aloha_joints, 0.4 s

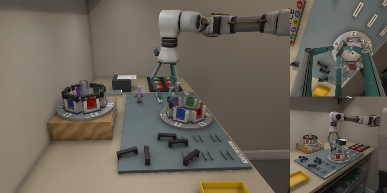R joints 87 46 -83 110 87 -94 -118, 576 -188 111, 0 0 -100, -100 -3 0, 37, tips 0 -24 200, 21 13 201, -22 12 201. Torso joints 318. Base. Camera 679 570 414, -2 -93 -37, -100 2 0
[1.525, 0.806, -1.441, 1.923, 1.513, -1.649, -2.066, 0.21, 0.000, -0.024, 0.200, 0.021, 0.013, 0.201, -0.022, 0.012, 0.201, 0.318, 0.000, 0.000, 0.000]

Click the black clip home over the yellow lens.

[1.525, 0.814, -1.439, 1.938, 1.513, -1.649, -2.059, 0.21, 0.000, -0.024, 0.200, 0.021, 0.012, 0.200, -0.021, 0.012, 0.200, 0.319, 0.000, 0.000, 0.000]
